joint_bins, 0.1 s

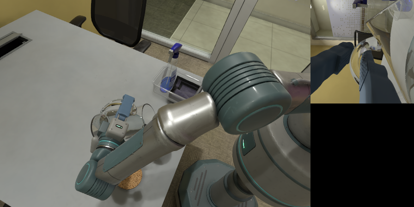R joints -38 73 69 112 -105 -109, 606 162 225, 19 -98 -1, 25 6 -97, 17. Torso joints 247. Camera 433 509 726, 14 -61 -78, -91 -38 13

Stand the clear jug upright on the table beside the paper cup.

128 129 127 127 128 124 0 128
